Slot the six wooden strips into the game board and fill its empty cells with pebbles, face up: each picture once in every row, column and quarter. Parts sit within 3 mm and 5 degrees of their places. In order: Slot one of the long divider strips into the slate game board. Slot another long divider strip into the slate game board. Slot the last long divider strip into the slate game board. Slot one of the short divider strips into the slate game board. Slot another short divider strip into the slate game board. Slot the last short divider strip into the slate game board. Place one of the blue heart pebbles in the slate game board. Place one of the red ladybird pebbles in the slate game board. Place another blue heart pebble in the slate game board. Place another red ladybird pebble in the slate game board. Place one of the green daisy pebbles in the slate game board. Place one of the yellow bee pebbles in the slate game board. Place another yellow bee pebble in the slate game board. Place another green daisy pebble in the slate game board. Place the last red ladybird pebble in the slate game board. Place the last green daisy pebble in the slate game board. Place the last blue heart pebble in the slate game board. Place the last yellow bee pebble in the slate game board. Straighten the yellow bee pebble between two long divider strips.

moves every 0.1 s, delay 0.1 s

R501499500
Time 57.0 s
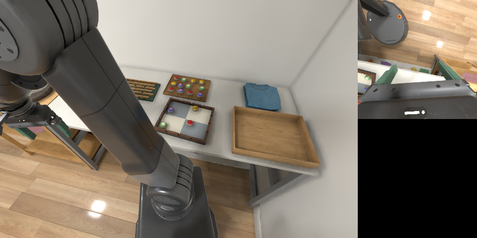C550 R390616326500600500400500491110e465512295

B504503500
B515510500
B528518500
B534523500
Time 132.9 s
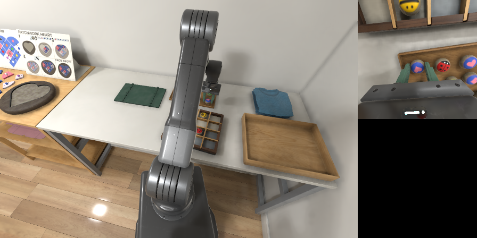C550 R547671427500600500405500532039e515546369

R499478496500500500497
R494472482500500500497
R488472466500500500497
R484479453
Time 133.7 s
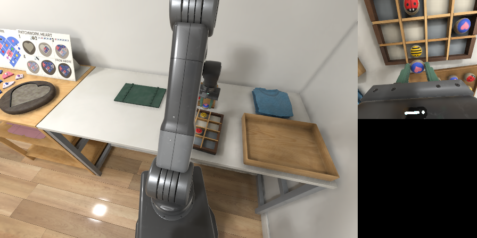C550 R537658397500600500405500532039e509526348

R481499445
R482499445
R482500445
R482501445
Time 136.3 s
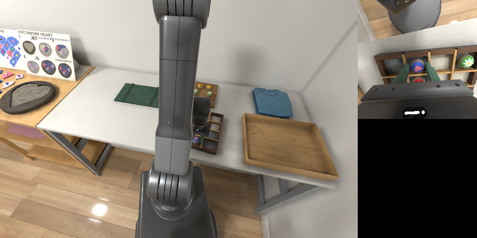C550 R523667355500600500405500532049e503519338

hold
hold
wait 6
R500490501
R501481506501500500503
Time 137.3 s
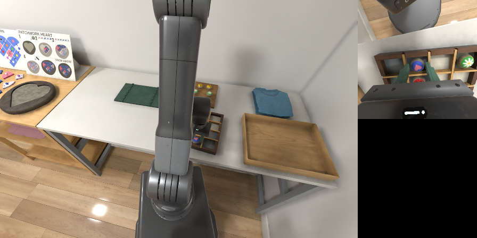C550 R523666355500600500405500532043e503518336

R503479523
R504484542
R505491554
R506497556
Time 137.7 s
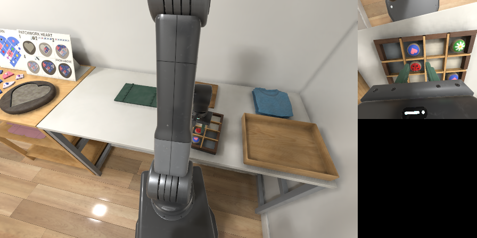C550 R524659367500600501405500532046e502516333

R507499556
R506499555500500500500
R506500555
R506500555
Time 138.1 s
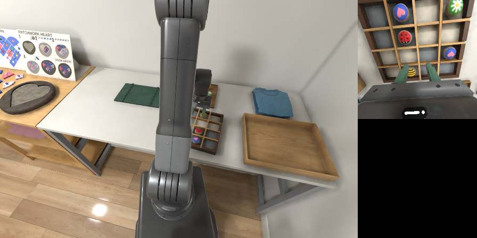C550 R527659394500600500405500532046e504524347

R506500556
R506500556
R506501555
R506504552
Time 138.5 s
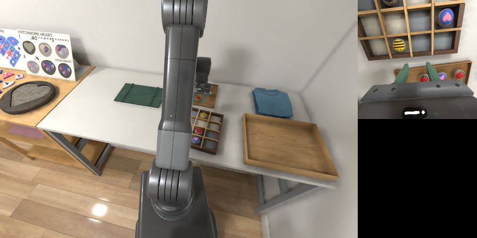C550 R530659418500600500405500532046e505534359

R504508543
R503511531
R501509516
R500505504
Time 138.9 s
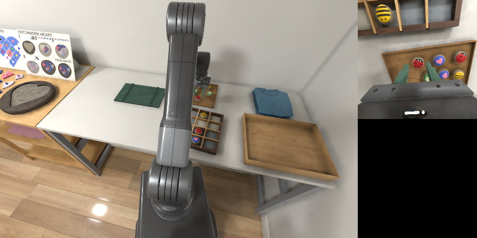C550 R531663432500600500405500532046e506541367

R500501499
hold
hold
R499500499
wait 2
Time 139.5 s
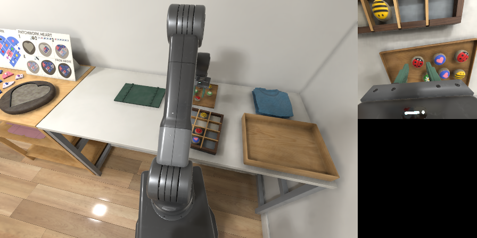C550 R532664433500600500405500532046e506543368

R499509499
R499518499
R499518499
R499511500
R499505499
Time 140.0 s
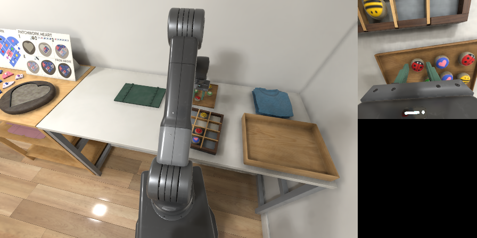C550 R531670433500600500405500532046e506547371

hold
R500499499
R500499499500500500497
hold
hold
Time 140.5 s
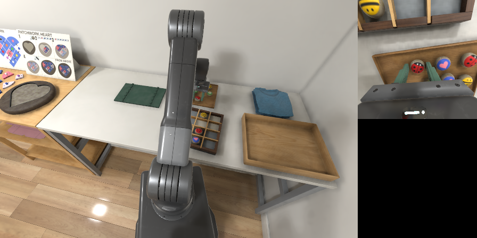C550 R531671433500600500405500532046e507547372

R499499499500500500497
R499499499500500500497
hold
R500499500500500500497
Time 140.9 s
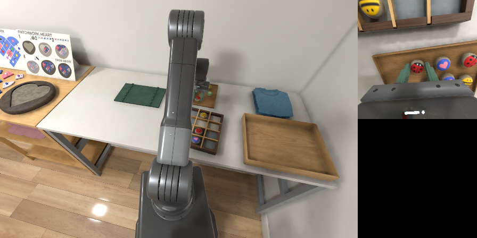C550 R531671433500600500405500532040e507547372

hold
R500499499500500500497
hold
R500499499500500500497
R499499499500500500497
R499499499501500500497
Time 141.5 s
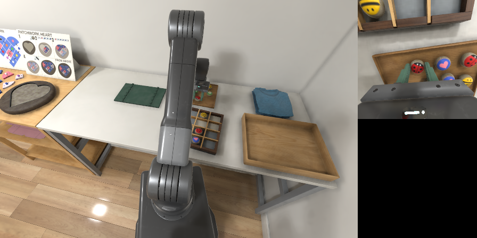C550 R531671433500600500405500532038e507547372

R499499499501500500497
R500499499500500500497
R500499499500500500497
R500497499500500500497
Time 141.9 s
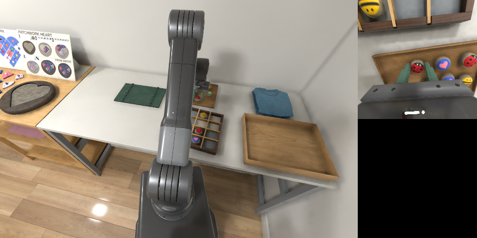C550 R531671433500600500405500532038e507547372

R500488499500500500497
R499478496500500500497
R494472482500500500497
R488472465500500500497
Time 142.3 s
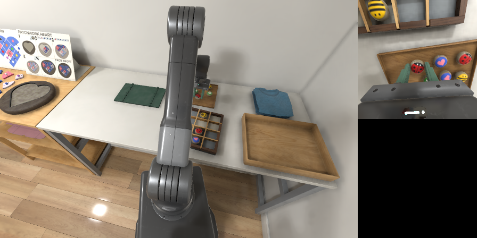C550 R531665431500600500405500532038e506544369

R484480453500500500497
R482490448
R481496446
R482498445
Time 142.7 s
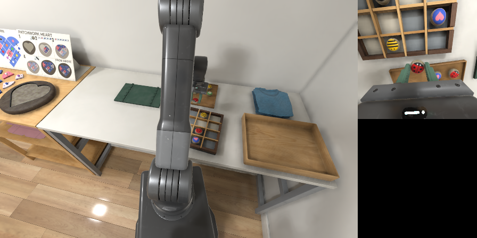C550 R524658412500600501405500532038e503531356

R482499444
R482500445
R482499445500500500497
R482499445500500500497
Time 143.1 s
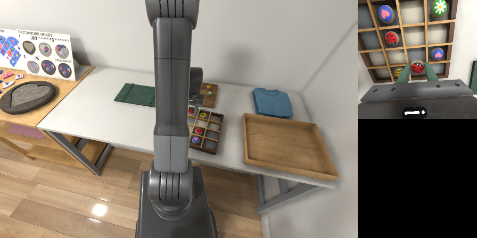C550 R517658389500600501405500532038e499522344

R482501445
R482504447499500500497
R486508456
R490511468
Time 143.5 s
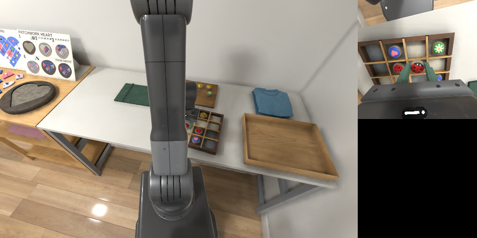C550 R509660366500600500405500532038e494516333

R495510483
R498506495
R499502499500500500497
R500500500
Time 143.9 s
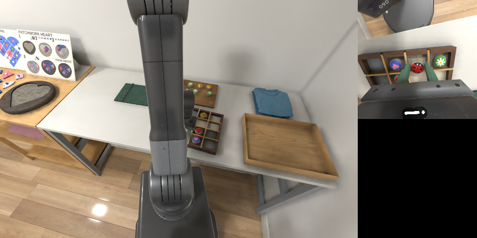C550 R507663360500600500405500532038e492517334

hold
hold
R500505499
R500510498
R500510499
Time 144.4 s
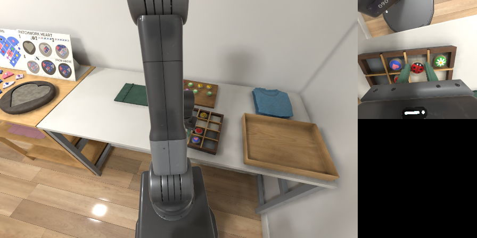C550 R507665360500600500405500532038e492518337

R500506500500500500510
R500502500500500500504
hold
hold
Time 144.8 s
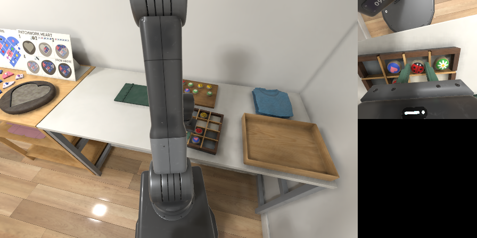C550 R507667360500600500405500532047e492520339

R500500499500500500497
hold
hold
hold
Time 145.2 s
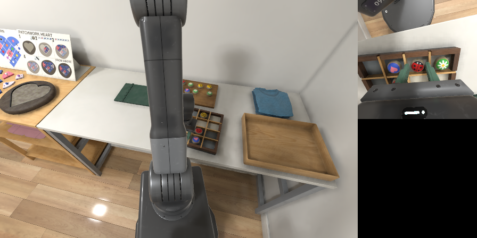C550 R507667360500600500405500532042e492520339

hold
R499499499501500500497
hold
R500499500500500500500
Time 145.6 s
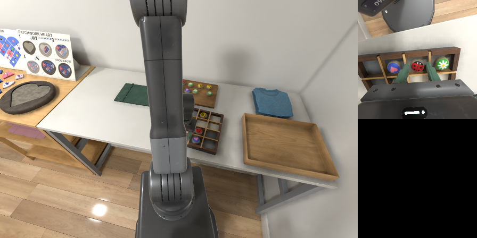C550 R507667360500600500405500532045e492520339

hold
hold
R500490501
R501481506
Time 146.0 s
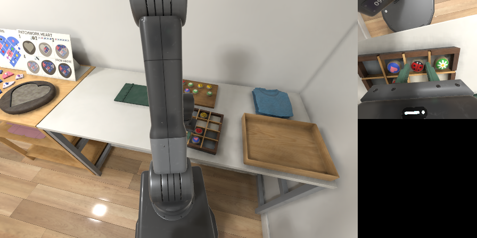C550 R507667360500600500405500532042e492518337

R503480522
R504485541500500500503
R505491552
R506496555
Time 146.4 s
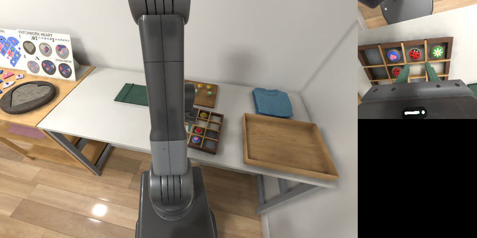C550 R508659373500600500405500532042e494518336

R506499555
R506499556
R506499555
R506500555
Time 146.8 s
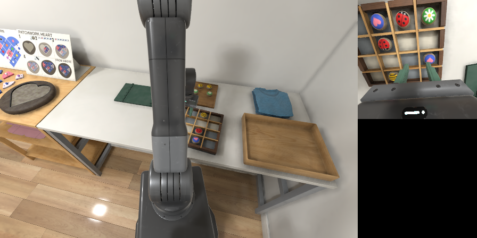C550 R511659396500600500405500532045e495525348

R506500555
R506500555
R506501554
R505504552
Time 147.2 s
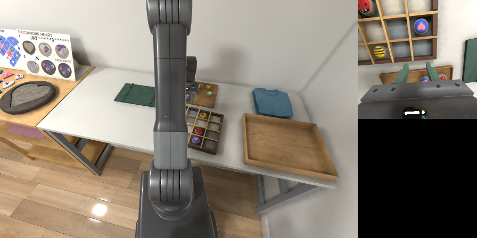C550 R514659420500600500405500532045e497534360

R504508543
R503511530
R502509515
R501505504
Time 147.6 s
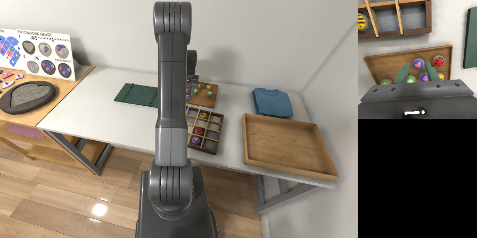C550 R515663436500600500405500532045e497543369

hold
hold
R499500499
hold
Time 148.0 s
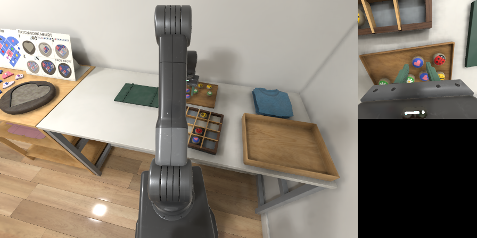C550 R516664437500600500405500532045e498544370

R500501499
R500509500
R499518500
R499518500
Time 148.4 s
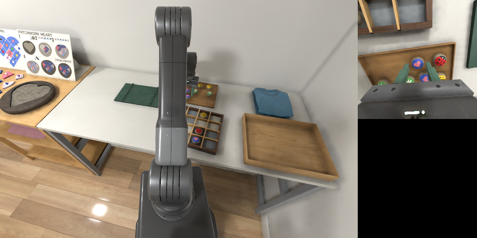C550 R516667437500600500405500532045e498545371

R500511499
R500504499
R500501499
hold
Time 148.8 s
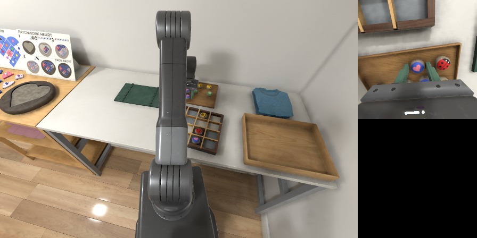C550 R515671437500600500405500532045e498548373

R500499499500500500497
R500499499500500500497
hold
R499499499500500500497
hold
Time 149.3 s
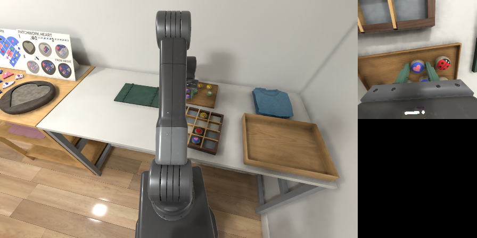C550 R516671437500600500405500532039e498548373

R500499499500500500497
hold
R500499500500500500497
R499499500500500500497
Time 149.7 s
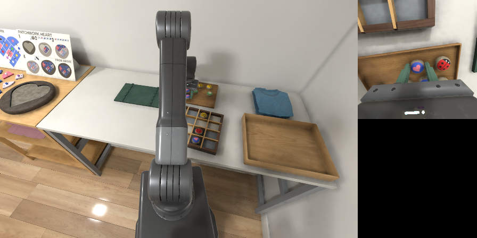C550 R516671437500600500405500532039e498548373

R499499499500500500497
R500499499500500500497
R500499499501500500497
R500499499501500500497
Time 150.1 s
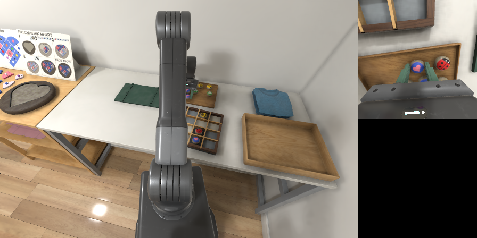C550 R515671437500600500405500532039e497548373

R500499499500500500497
R500494499500500500497
R500484499500500500497
R499474489500500500497
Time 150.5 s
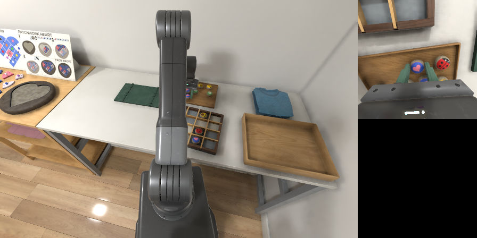C550 R515668437500600500405500532039e498546371

R498471472500500500497
R497476456500500500497
R497485448500500500497
R497494444500500500497
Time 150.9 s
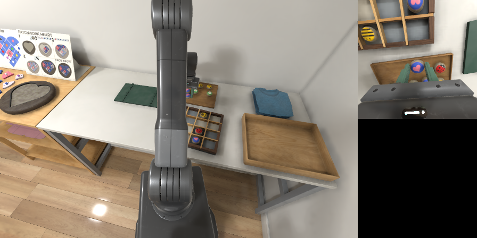C550 R515659424500600501405500532039e497536363

R497498443499500500497
R497499443499500500497
R497499443
R496500442500500500497
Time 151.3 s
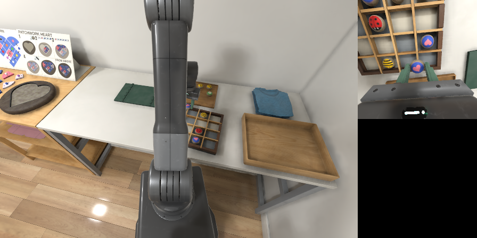C550 R513659400500600500405500532039e496526350

R496502443500500500497
R497505449500500500497
R498509461499500500497
R499510475499500500500
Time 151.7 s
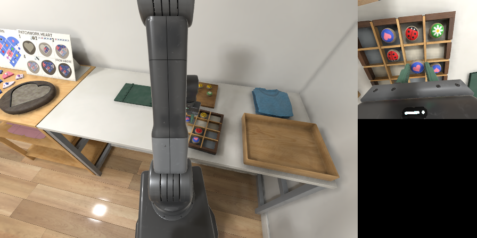C550 R512660378500600501405500532039e496520339

R499508489
hold
R500501499
hold
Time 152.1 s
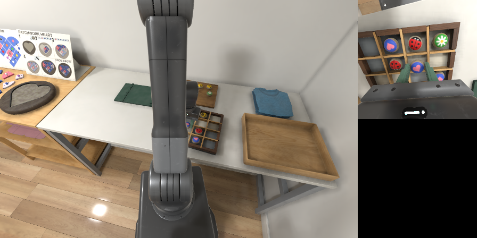C550 R512663374500600500405500532039e496520340

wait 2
R500505500
R500509499
R500509499
R499505499500500500510
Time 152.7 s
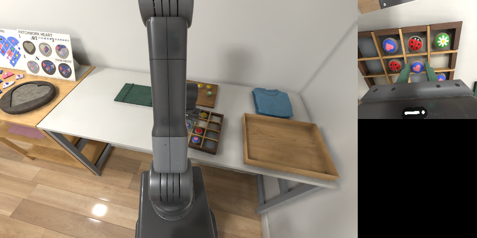C550 R512666374500600500405500532039e496522343

R499503499500500500504
hold
hold
R500499500
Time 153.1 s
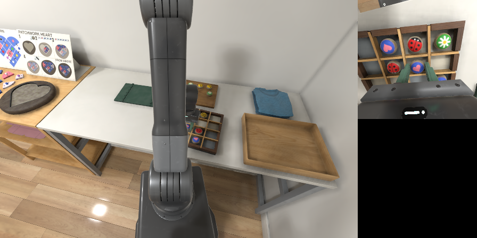C550 R512667374500600500405500532049e495522344

hold
hold
hold
hold
R500491500
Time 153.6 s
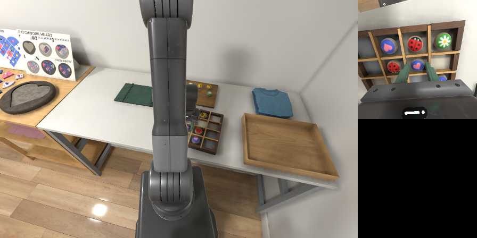C550 R512667374500600500405500532043e496522344

R499483503501500500503
R496480518
R493484535500500500500
R492490547
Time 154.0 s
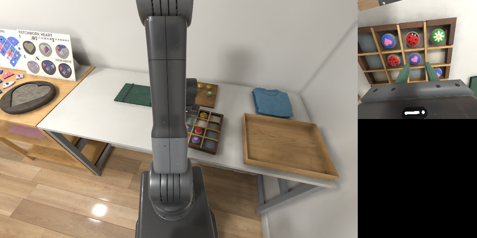C550 R510660382500600501405500532043e495520340

R491495550
R491498550
R491499550
R491500550
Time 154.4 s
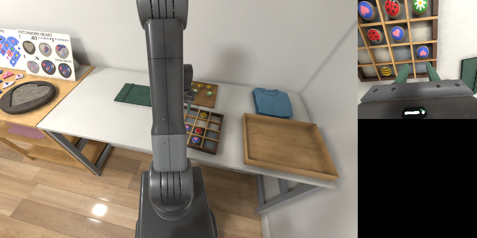C550 R507659400500600500405500532046e493524347

R491500550
R491500549
R491500549
R491502549
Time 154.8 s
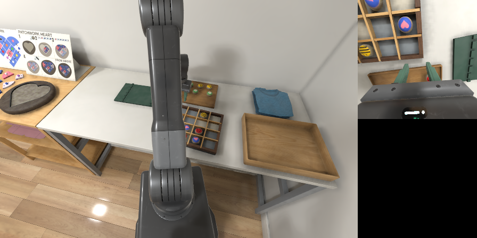C550 R503659422500600500405500532046e491532358

R491505546
R493508536
R496510523
R498508511
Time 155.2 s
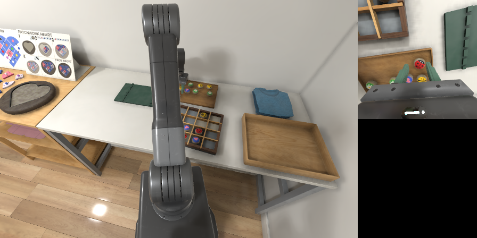C550 R500662440500600500405500532046e489543368

R499504503
R500501499
hold
hold
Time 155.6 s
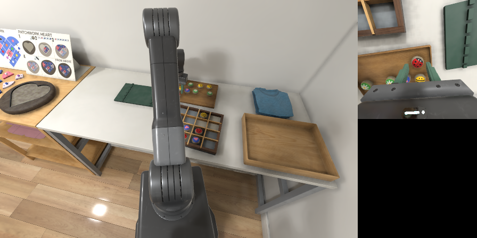C550 R500664441500600500405500532046e489545371

hold
R500509499
R499518500
R499519500
R500511499
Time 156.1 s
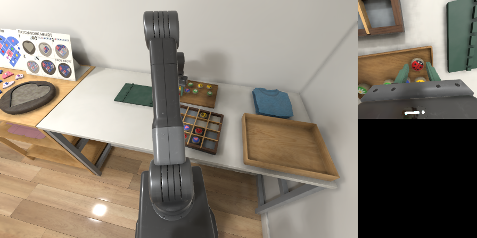C550 R500669442500600500405500532046e489548373

R500505498
R500501499
hold
R500499499500500500497
R500499499500500500497
hold
R500499499500500500497
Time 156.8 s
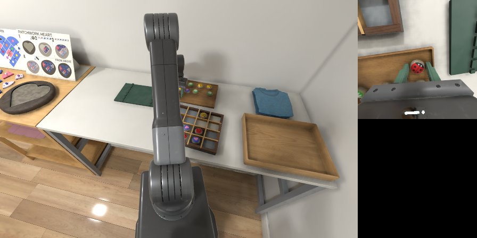C550 R500671441500600500405500532046e489549374

R500499499500500500497
R500499499500500500497
hold
R500499500500500500497
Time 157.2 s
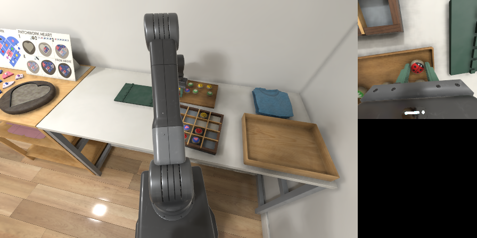C550 R500671441500600500405500532040e489549374

hold
R500499499500500500497
hold
R500499499501500500497
R500499499501500500497
